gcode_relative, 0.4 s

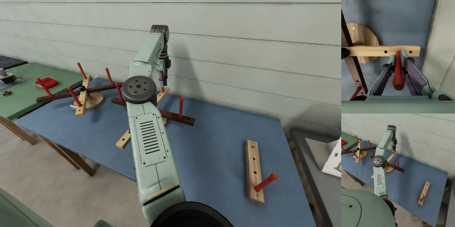R 814 329 151, 0 0 -100, 100 1 0, 11. Base. Head 23 42. Camera 233 33 503, 68 29 -67, 39 -92 0

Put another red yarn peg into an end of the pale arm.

G91 G1 X0.1 Y-0.1 Z-8.2 A0.0 B0.0 C0.0 S7.3
